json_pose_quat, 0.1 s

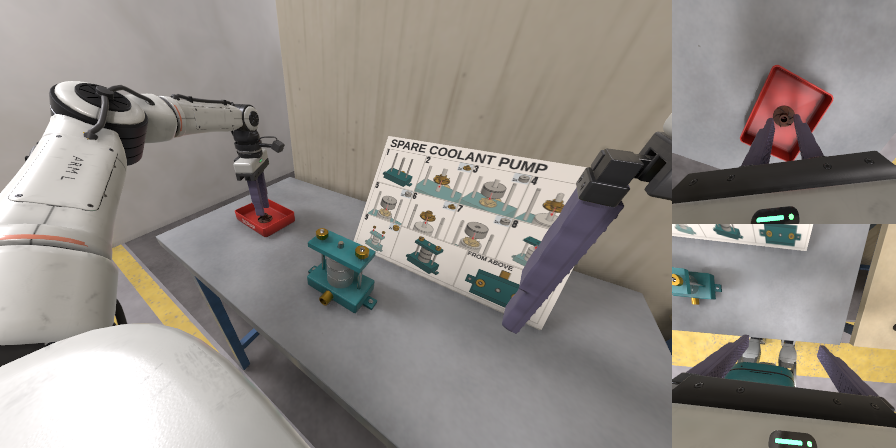R 318 -60 242, 0 0 -100, 0 -100 0, 128. L 464 618 48, 0 0 -100, -81 -58 0, 36. Base. Camera 139 56 407, 64 52 -57, 63 -78 0
{"right": {"position": [0.318, -0.060, 0.242], "rotation": [0.000, 1.000, 0.000, 0.000], "gripper": 0.128}, "left": {"position": [0.464, 0.618, 0.048], "rotation": [0.001, 0.890, -0.456, 0.001], "gripper": 0.036}, "base": [0.000, 0.000, 0.000]}

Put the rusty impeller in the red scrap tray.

{"right": {"position": [0.318, -0.061, 0.242]}, "left": {"position": [0.465, 0.618, 0.094], "rotation": [0.002, 0.890, -0.456, 0.000], "gripper": 0.070}}
